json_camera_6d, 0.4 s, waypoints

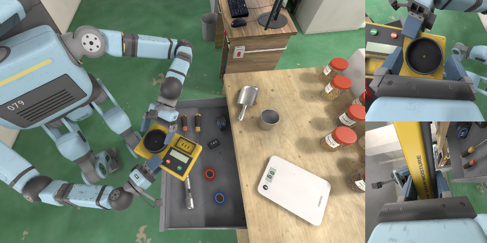R -87 150 652, 70 -65 30, 8 49 87, 42. L -95 44 640, -33 90 27, -86 -41 31, 94. Camera 1650, -10 -47 -88
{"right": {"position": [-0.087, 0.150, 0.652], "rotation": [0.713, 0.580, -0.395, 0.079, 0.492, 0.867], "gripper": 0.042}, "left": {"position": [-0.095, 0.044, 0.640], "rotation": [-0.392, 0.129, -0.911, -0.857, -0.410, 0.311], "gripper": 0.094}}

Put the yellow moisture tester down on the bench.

{"right": {"position": [-0.089, 0.148, 0.649], "rotation": [0.718, 0.575, -0.392, 0.100, 0.472, 0.876], "gripper": 0.032}, "left": {"position": [-0.104, 0.065, 0.647], "rotation": [-0.390, 0.122, -0.913, -0.858, -0.408, 0.312], "gripper": 0.094}}
